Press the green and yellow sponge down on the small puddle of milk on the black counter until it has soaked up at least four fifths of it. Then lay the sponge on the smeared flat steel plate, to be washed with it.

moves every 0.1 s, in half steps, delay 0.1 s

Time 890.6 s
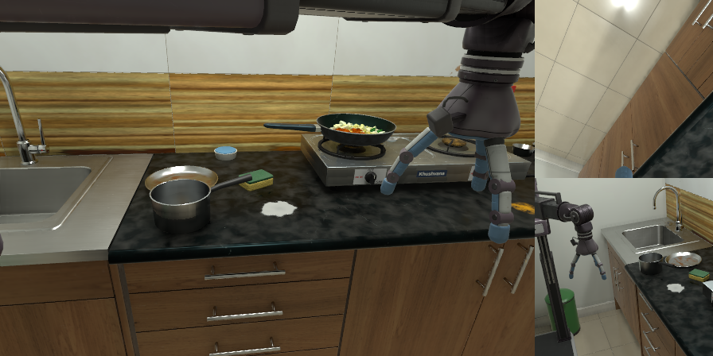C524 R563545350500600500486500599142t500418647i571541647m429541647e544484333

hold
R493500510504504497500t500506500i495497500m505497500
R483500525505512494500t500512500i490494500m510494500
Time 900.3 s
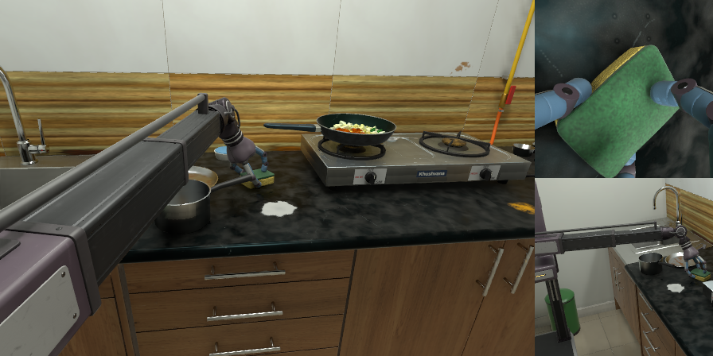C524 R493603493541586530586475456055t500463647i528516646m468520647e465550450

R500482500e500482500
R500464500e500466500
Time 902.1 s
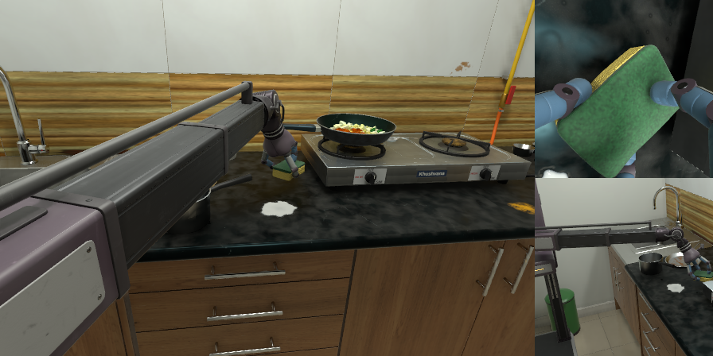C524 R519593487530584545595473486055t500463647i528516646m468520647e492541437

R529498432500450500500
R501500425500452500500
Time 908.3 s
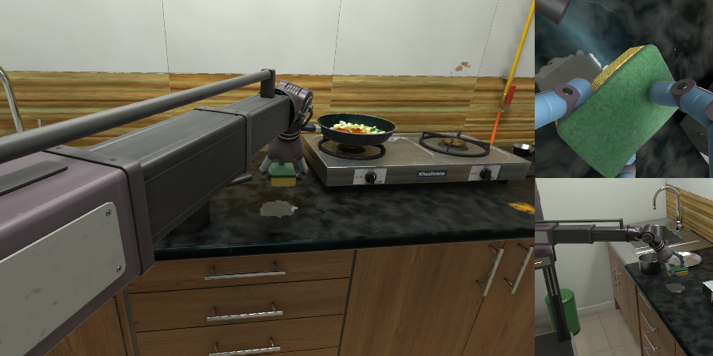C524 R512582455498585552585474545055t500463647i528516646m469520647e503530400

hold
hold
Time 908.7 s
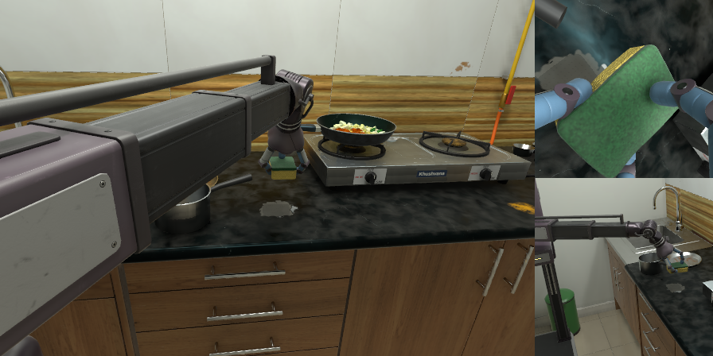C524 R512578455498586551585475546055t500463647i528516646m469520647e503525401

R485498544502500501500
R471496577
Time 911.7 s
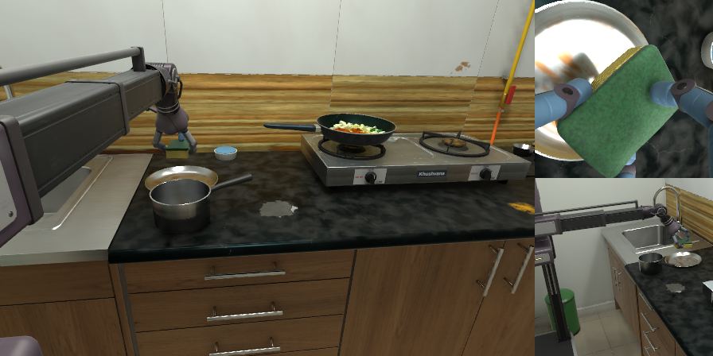C524 R437579487499586551586475544055t500463647i528516646m469520647e437525431

R500560500e499554506
R500574500e499560511
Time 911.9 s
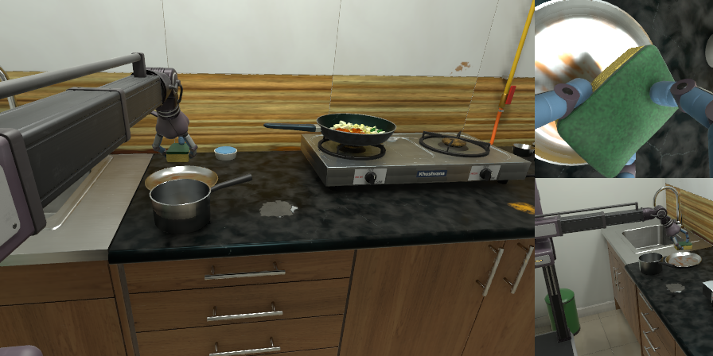C524 R437582487499586551586475544055t500463647i528516646m469520647e437528431

R500574500e499560511
R500572500e499560506
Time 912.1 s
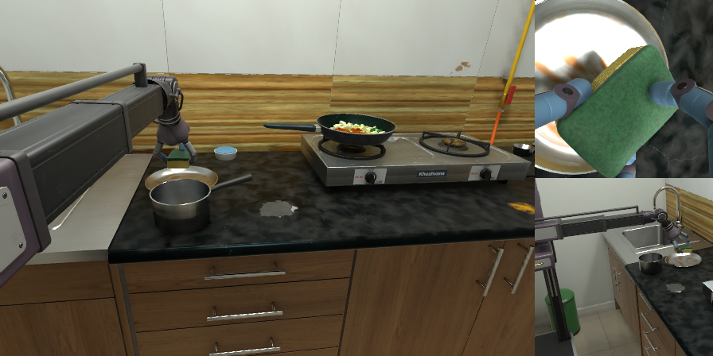C524 R437587487499587550586475544055t500463647i528516646m469520647e437533431

R501572498503500499500e500560504
R501570498e501560503
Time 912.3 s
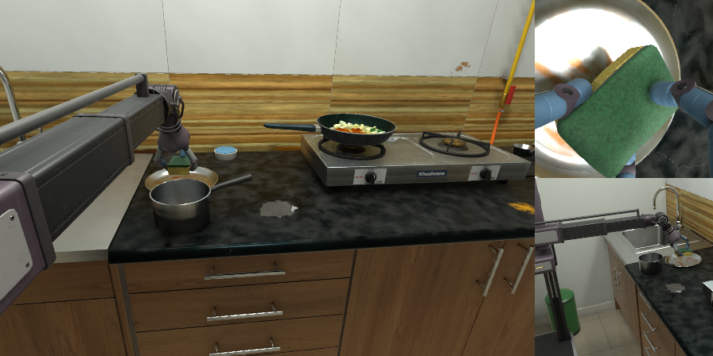C524 R437592487499587549586476544055t500463647i528516646m469520647e437538432

R500564500e501560498
R500550500e501556494
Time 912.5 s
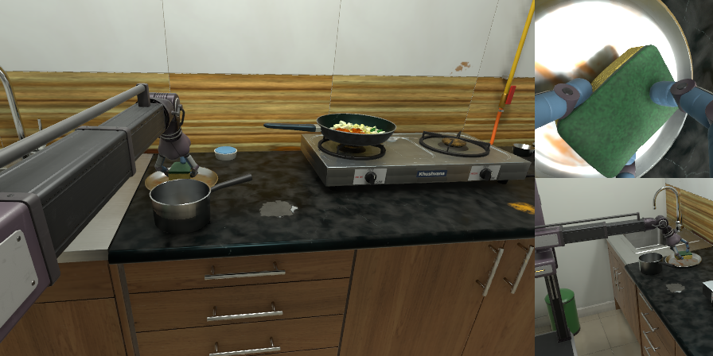C524 R437598487500587549586475544055t500463647i528516646m469520647e437543432

R500532500e501536494
hold
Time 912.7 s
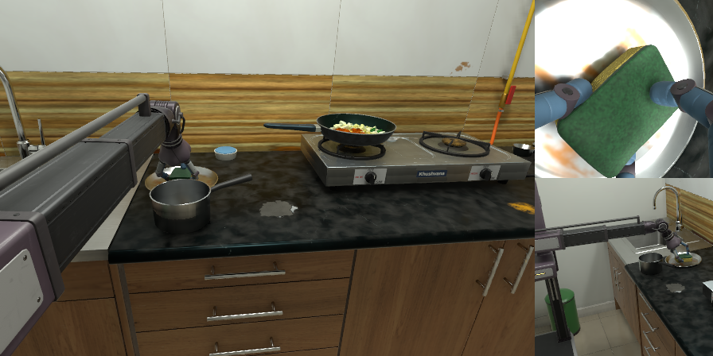C524 R437602487500587550586475544055t500463647i528516646m469520647e437547431

hold
hold
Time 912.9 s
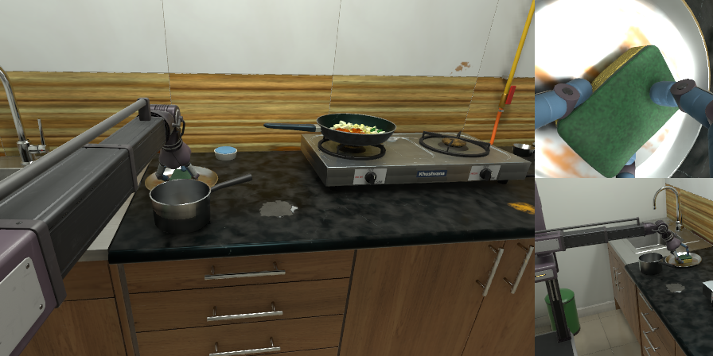C524 R437603487500586550586475544054t500463647i528516646m469520647e437550431

hold
Rt500501500i501501500m501497500
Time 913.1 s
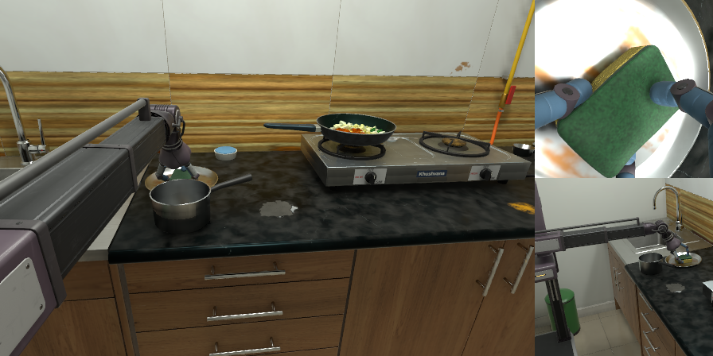C524 R437603487500586551586475544054t500463647i528516646m469520647e437550431

Rt500493500i509505501m494501500
Rt500485500i517510501m487506500
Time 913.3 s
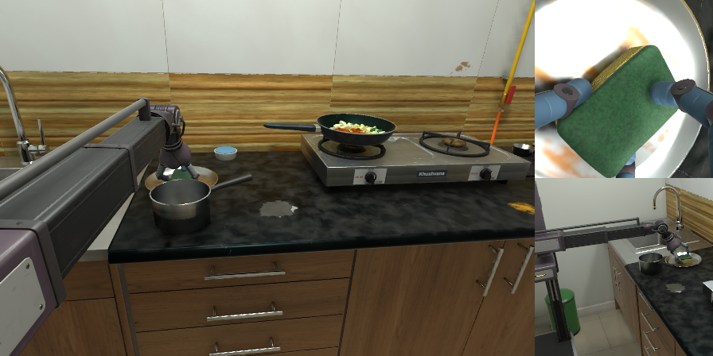C524 R437603487500586551586475544056t500463647i528516646m468520647e437550431

Rt500484500i519511501m485507500
Rt500486499m486506499
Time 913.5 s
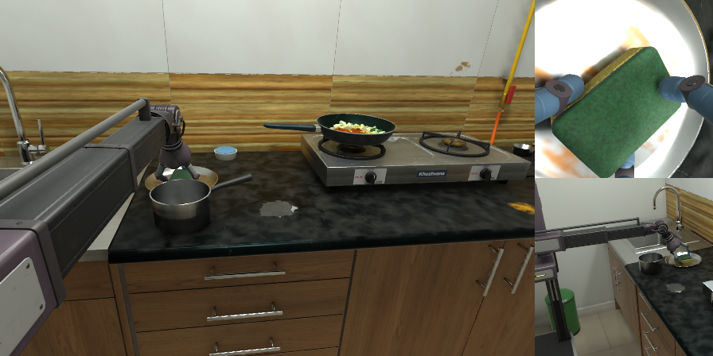C524 R437603487500586551586475544074t500453647i538522647m461523647e437550431

Rt500492499i507504499m493503499
Rt500494499m495502499
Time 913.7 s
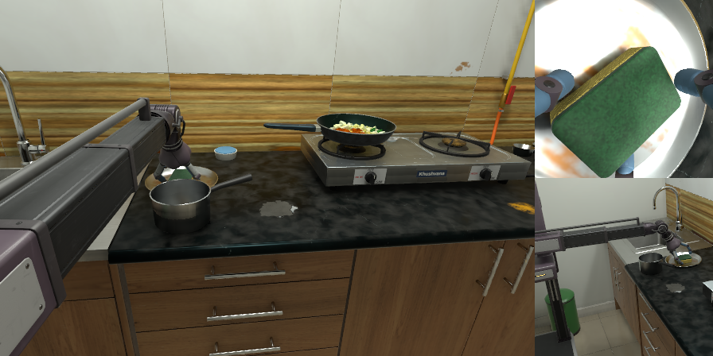C524 R437603487500586551586475544090t500447646i546527647m455527647e437550431

Rt500496500m496501500
Rt500496501
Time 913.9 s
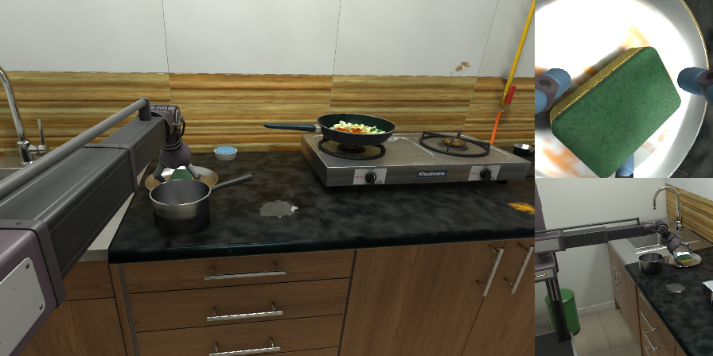C524 R437603487500586551586475544092t500446646i547528647m454527646e437550431

Rt500496501m496501500
Rm496501500
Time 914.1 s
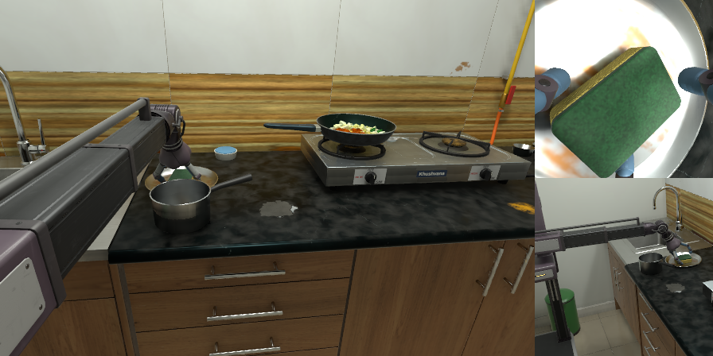C524 R437603487500586551586475544093t500446646i548528647m453528646e437550431

Rm496501500
Rm495501500
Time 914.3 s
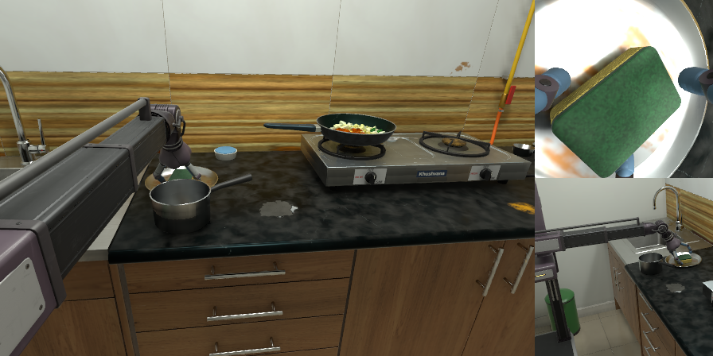C524 R437603487499586550586475544093t500446647i548528647m453528646e437550431

Rt500495500
R500500500
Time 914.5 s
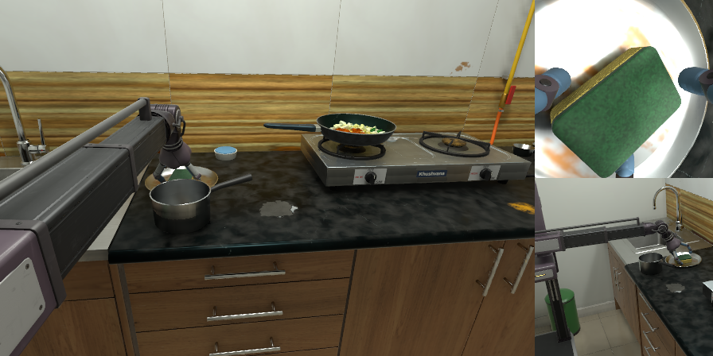C524 R437603487499586550586475544093t500446647i548528647m453528646e437550431

R500492500m495500500e498492499
R500478500e498478499
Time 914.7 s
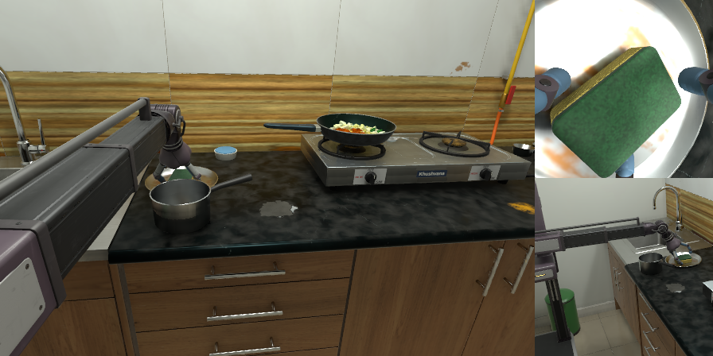C524 R437603487499586550586475544093t500446646i548528647m453528646e437550431

R500460500m495500501e498460499
R500440500t500501500m500500501e500448496
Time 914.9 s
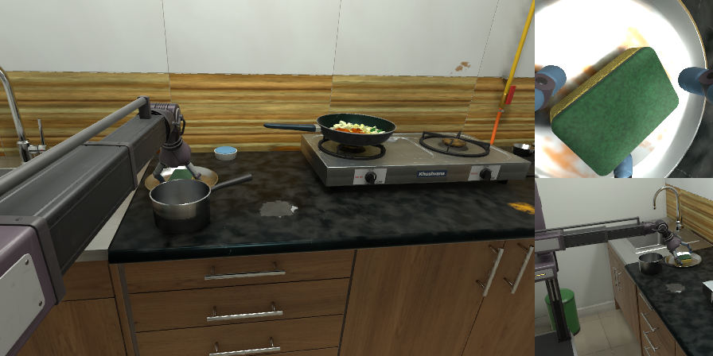C524 R437601487500586550586475544098t500442647i548528647m449528646e437549431

R500426500t500503500m503500500e500442491
R500426500m504499500e500440491
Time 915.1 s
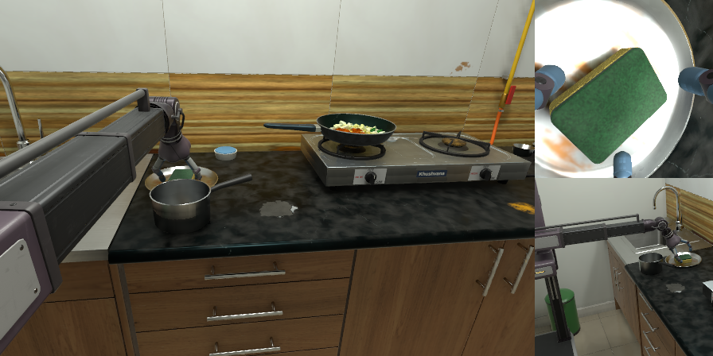C524 R437597487500586551586474544099t500442647i548528647m449528647e437545431

R500426500t500502500e501438494
R500430500e501440498
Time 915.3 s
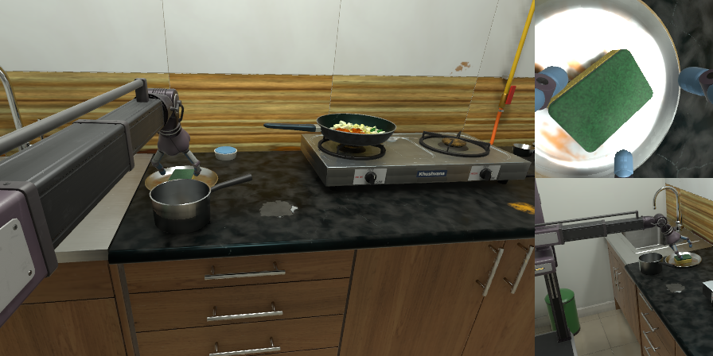C524 R437591487500585552586474543096t500444647i548528647m451528647e437540430

R500432500t500501500e501440498
R500430500e501440498
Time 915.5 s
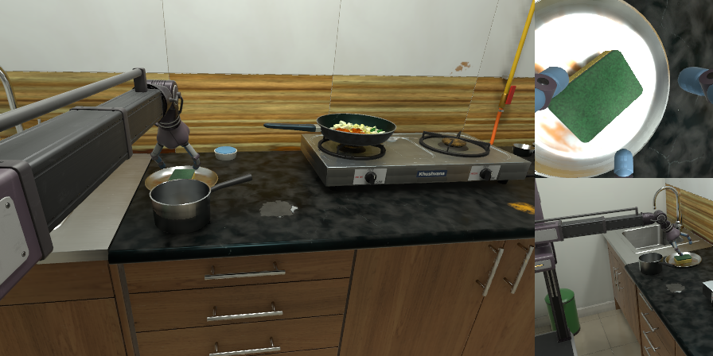C524 R437586487500585552586474543095t500444647i548528647m452527647e437535430

R501434498e502440501
R501446498e501442507
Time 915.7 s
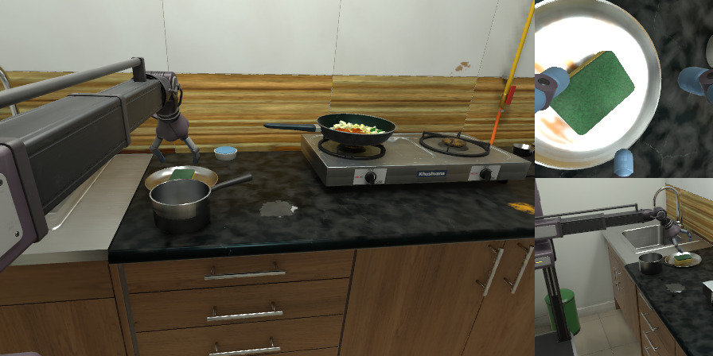C524 R437581487500585552586474543095t500445647i548528647m452527647e437530430

R500464500e501460507
R500482500
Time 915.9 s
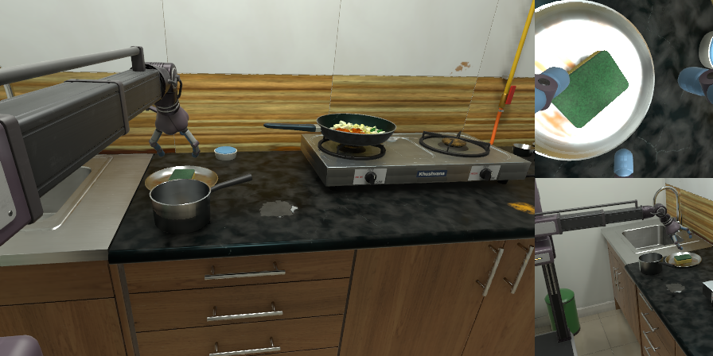C524 R437577487500586551586474544094t500445647i548528647m452527647e437525430

hold
hold
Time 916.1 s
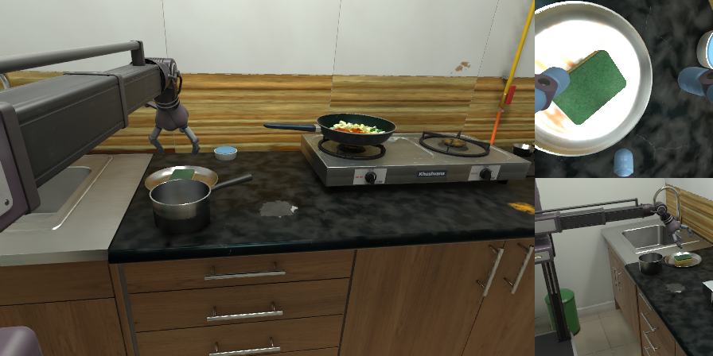C524 R437576487500586550586475544094t500445647i548528647m452527647e437522431

hold
hold
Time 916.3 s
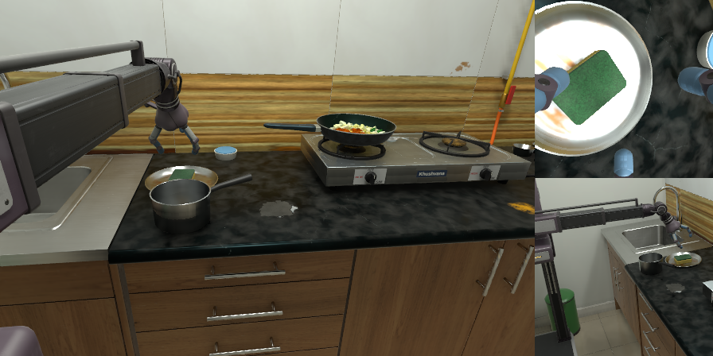C524 R437576487500586550586475544094t500445647i548528647m452527647e437522431

hold
hold
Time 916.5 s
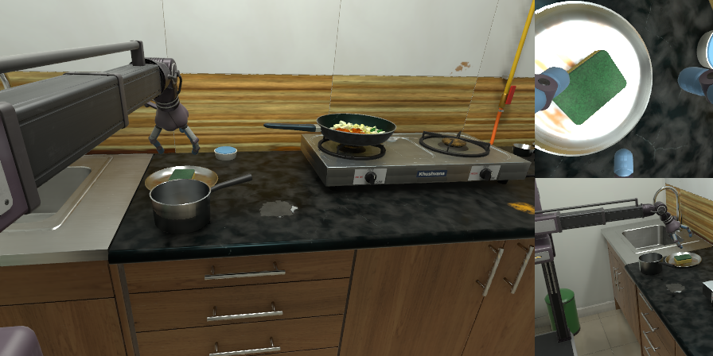C524 R437576487500586550586475544094t500445647i548528647m452527647e437522431

hold
hold
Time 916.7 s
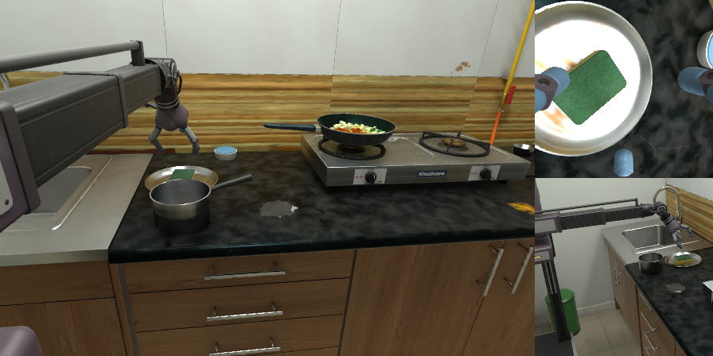C524 R437576487500586550586475544094t500445647i548528647m452527647e437522431

hold
hold
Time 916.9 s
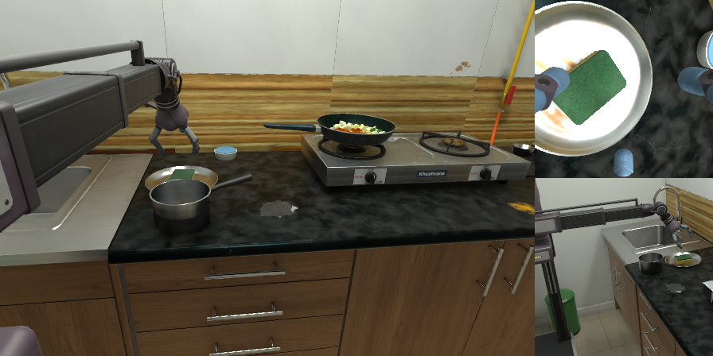C524 R437576487500586550586475544094t500445647i548528647m452527647e437522431

hold
hold
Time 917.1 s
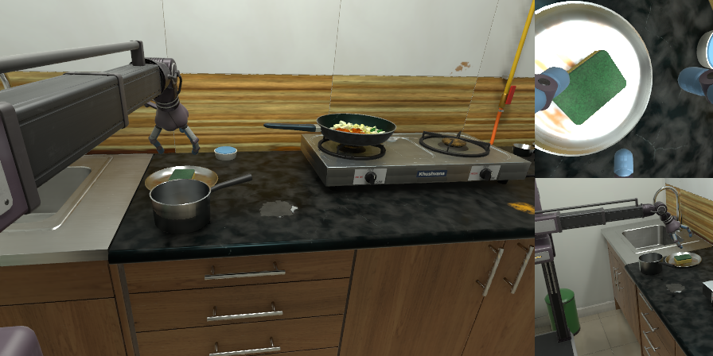C524 R437576487500586550586475544094t500445647i548528647m452527647e437522431

hold
hold
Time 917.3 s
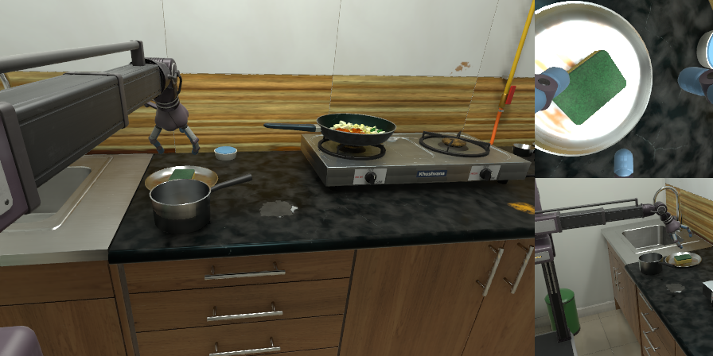C524 R437576487500586550586475544094t500445647i548528647m452527647e437522431

hold
